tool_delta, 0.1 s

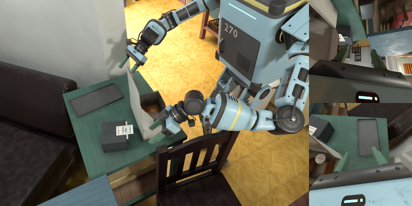R -151 680 881, -61 71 -35, -64 -17 75, 65. L -9 679 482, -69 71 -13, 0 -18 -98, 65. Base. Camera 856, 0 72 69, 100 0 0

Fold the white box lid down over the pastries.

R500501501499501500500 L499500501500500500500 B500500500
